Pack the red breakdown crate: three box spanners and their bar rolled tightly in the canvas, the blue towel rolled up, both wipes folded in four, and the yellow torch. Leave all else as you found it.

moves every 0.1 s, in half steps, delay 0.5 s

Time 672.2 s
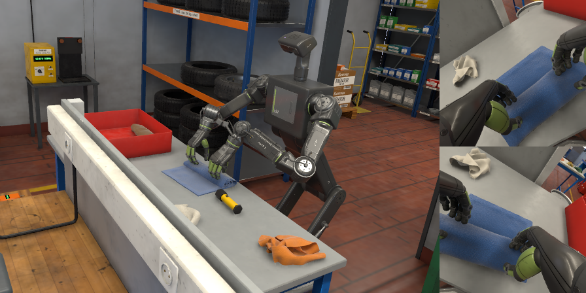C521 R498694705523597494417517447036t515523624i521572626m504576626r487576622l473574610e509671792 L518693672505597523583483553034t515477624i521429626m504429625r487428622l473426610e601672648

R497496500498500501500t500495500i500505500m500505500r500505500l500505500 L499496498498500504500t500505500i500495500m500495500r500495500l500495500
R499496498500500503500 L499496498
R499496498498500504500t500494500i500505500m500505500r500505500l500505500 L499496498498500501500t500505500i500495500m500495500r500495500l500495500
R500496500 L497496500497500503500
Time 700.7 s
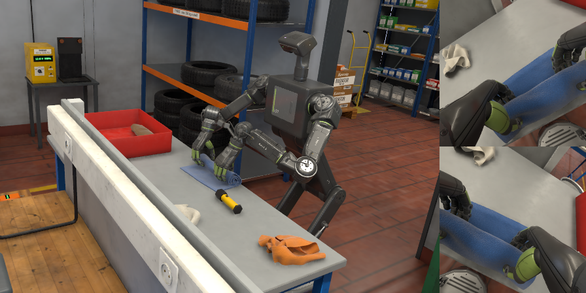C521 R504697709535594502420531449040t515519624i521574625m504575625r487575622l472577609e512674792 L525696676516594531580469551038t515480625i521427625m504427626r487426622l472424609e603672647

R492496494495500509500 L491496495495500509500
R492496494494500508500 L491496495495500509500
R489498493494500508500 L491498495495500509500
R489498493495500509500 L491498495494500508500
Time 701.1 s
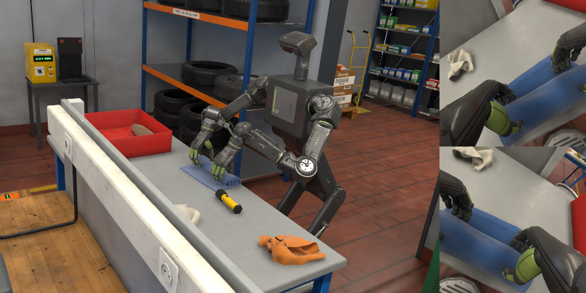C521 R502697708530595499418525448050t515514624i521580625m504580625r487580621l472582609e512674792 L523695675512595528582475552049t515485625i521421626m504421626r487421622l472418609e603672646

R488498494493500511500 L489498493492500509500
R491498495495500509500e496498508 L491498492495500509500
R496498498497500505500 L496498495498500507500
L500498500
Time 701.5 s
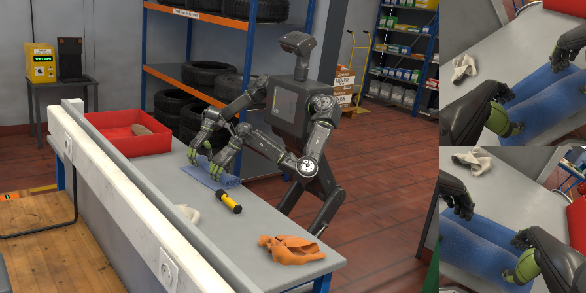C521 R499696706524597495417518447055t514512624i521582625m504582625r487582622l472585609e512674792 L520695673505597524583482553055t515488625i521418625m504418626r487417622l472415609e603672646

hold
hold
hold
hold
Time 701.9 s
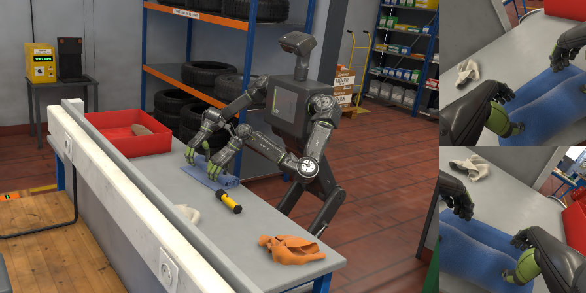C521 R496696704518598491416510446055t515512624i521582625m504582625r487582622l472585609e512674794 L517695672500598520584489553055t515488625i521418625m504418626r487417622l472415609e604672646

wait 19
R505500503493502511500t500501500i500499500m500499500r500499500l500498500 L505500503493498511500t500499500i500501500m500501500r500501500l500501500
R509502505485502523500t500502500m499500500r500496500l500496500 L509502505486498521500t500498500r500505500l500505500
R512502508483500527500t501506500i500497500m500499500r500494500l500494500 L512502508483500527500t501494499i499503500m500502499r500506500l500507500
R511502507483500527500t500503500i500497500m500497500r500497500l500498500 L512502508483500527500t500497500i500503500m500503500r500503500l500502500
R509504505485500525500t501506500i500497500m500499500r500497500l500497500 L511504507483500527500t500494499i500504499m500503499r500504500l500503500
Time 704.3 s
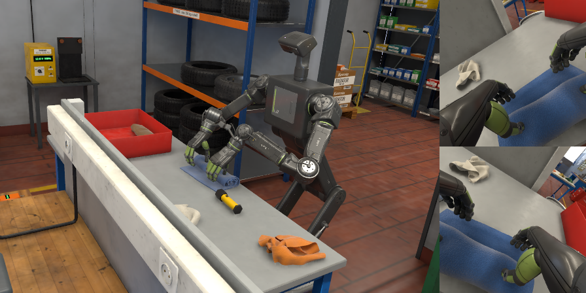C521 R496696704517598490416509446055t515512624i521582625m504582625r487582622l472585609e512674794 L517695671498598520584491553055t515488625i521418625m504418626r487417622l472415609e605673646

R508506506485500525500t500501500i500497500m500496500r500500499l500499500 L508506504483500527500t500499500i500503500m500503500r500501500l500499500
R508506506483500527500t500506500i500497500m500499500r500497500l500496500 L508506504485500525500t500494500i500503500m500501500r500504500l500504500e537512504
R509506508485500525500t500499500i500499500m500497500r500501500l500501500 L511506507485500523500t500501500i500499500r501500500l500501500
R516506510491500515500t500505500i500497500m500499500r500496500l500496500 L515504509490500513500i500499500m500501500r500499500l500499500
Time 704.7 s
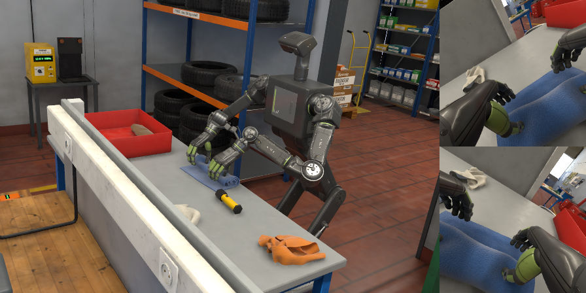C521 R497697705501598480416490447051t515515624i521580625m504581625r487578622l472580609e514677799 L518696672483598510584510554051t515485624i521420626m504420625r487422622l472421609e610675646

R521506514t499497501i500501500r500501500l500502500 L520506512497500505500t499504500i500499500l500498500
R527504517t499494501i500501500 L523506515t499506501
R528504519t499490501i500501500 L524504514t499507501i500501500r500499500
R528504519t498489501 L525504515t499508501
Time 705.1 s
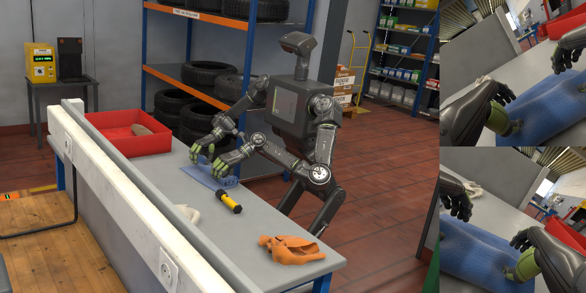C521 R498697706482593468420468449043t516519624i521577625m504578625r487576622l472578609e520680806 L519696673464593498580532551043t516481624i521424625m504422625r487425622l472422609e619679647

R529504520t498489501e507502515 L525504515t498509501
R528504519t498488501e507500515 L525504515t498510501
R527502517t498490501i500499500m500499500r500499500l500499500e509502511 L524502514500500497500t498509501i500501500m500501500r500501500l500501500
R521486514503500495500t498490501e499500498 L519484510502500493500t498509501
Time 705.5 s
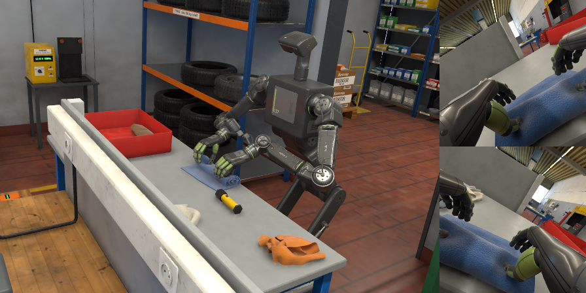C521 R503697708479591465422463450039t516523624i521577625m504577625r487577622l472579609e523683810 L523696675459591495578538550041t516478624i521423625m504423625r488423622l472421609e623681648

R514470511507500489500t498490500i500501500m500500501r500501500l501500500e486494486 L516470510505500491500t498509500i500499500m500499500r500499500l500499500
R517468512t499492500i500501500r500501500l500501500e489494486 L520468512504500492500i500499500m500499500r500499500l500499500
R525476515t499494500i500503500m500503500r500503500l500503500 L528476519502500496500t499506499i500497500m500497500r500497500l500497500
R531488519500500503500t501502500 L533486522498500501500t501499500
